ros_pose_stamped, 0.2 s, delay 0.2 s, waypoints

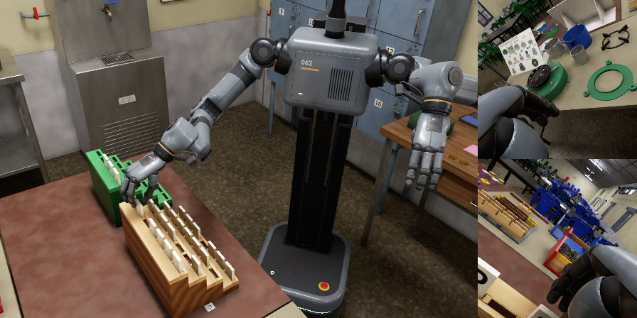R 667 -409 209, 21 -16 -96, 77 -58 27, 17, tips 17 30 123, 25 63 125, 6 63 124, -13 40 67. L 519 277 380, 0 0 -100, -100 0 0, 96, tips 17 13 122, 29 -106 123, 6 -107 125, -18 -107 121. Camera 1431 130 954, -79 -26 -56, -32 95 1
right_pose: {position: {x: 0.6671, y: -0.4088, z: 0.2087}, orientation: {x: 0.888, y: 0.440, z: 0.061, w: 0.119}}
right_gripper: {position: 0.0168}
right_thumb: {thumb_x: 0.0166, thumb_y: 0.0297, thumb_z: 0.1232}
right_index: {index_x: 0.0249, index_y: 0.0626, index_z: 0.1248}
right_middle: {middle_x: 0.0056, middle_y: 0.0634, middle_z: 0.1244}
right_ring: {ring_x: -0.0131, ring_y: 0.0399, ring_z: 0.0667}
left_pose: {position: {x: 0.5189, y: 0.2773, z: 0.3796}, orientation: {x: 0.707, y: -0.707, z: 0.000, w: 0.000}}
left_gripper: {position: 0.0960}
left_thumb: {thumb_x: 0.0168, thumb_y: 0.0126, thumb_z: 0.1220}
left_index: {index_x: 0.0291, index_y: -0.1060, index_z: 0.1235}
left_middle: {middle_x: 0.0056, middle_y: -0.1069, middle_z: 0.1246}
left_ring: {ring_x: -0.0180, ring_y: -0.1070, ring_z: 0.1210}

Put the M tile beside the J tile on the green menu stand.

right_pose: {position: {x: 0.6670, y: -0.4100, z: 0.1934}, orientation: {x: 0.890, y: 0.437, z: 0.060, w: 0.117}}
right_gripper: {position: 0.0000}
right_thumb: {thumb_x: 0.0166, thumb_y: 0.0364, thumb_z: 0.1238}
right_index: {index_x: 0.0236, index_y: 0.0530, index_z: 0.1249}
right_middle: {middle_x: 0.0056, middle_y: 0.0548, middle_z: 0.1245}
right_ring: {ring_x: -0.0133, ring_y: 0.0399, ring_z: 0.0661}
left_pose: {position: {x: 0.5190, y: 0.2769, z: 0.3797}, orientation: {x: 0.708, y: -0.706, z: 0.000, w: 0.000}}
